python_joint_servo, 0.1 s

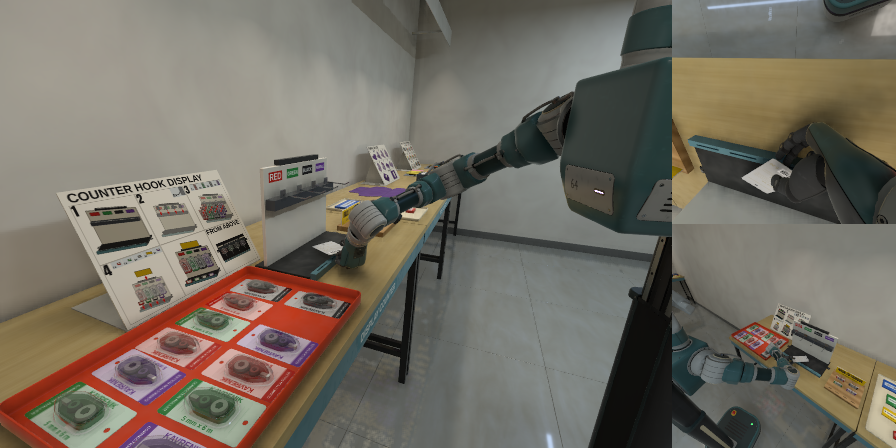R joints 49 49 -74 100 23 -95 -78, 533 -335 46, 57 -79 -21, -23 10 -97, 19, tips 15 29 125, 23 64 125, 6 62 125, -10 40 66, -21 39 60. Torso joints 714. Base. Camera 400 585 400, 16 -94 -28, -98 -18 2
arm.servo_j([0.847, 0.851, -1.294, 1.742, 0.396, -1.653, -1.357])
arm.gripper.move(0.019)
arm.move_thumb(0.015, 0.029, 0.125)
arm.move_index(0.023, 0.064, 0.125)
arm.move_middle(0.006, 0.062, 0.125)
arm.move_ring(-0.010, 0.040, 0.066)
arm.move_little(-0.021, 0.039, 0.060)
torso.move(0.714)
base.move(0.000, 0.000, 0.000)

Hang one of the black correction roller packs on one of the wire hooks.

arm.servo_j([0.844, 0.848, -1.300, 1.738, 0.384, -1.654, -1.351])
arm.gripper.move(0.009)
arm.move_thumb(0.015, 0.036, 0.124)
arm.move_index(0.023, 0.060, 0.125)
arm.move_middle(0.006, 0.058, 0.125)
arm.move_little(-0.020, 0.039, 0.060)
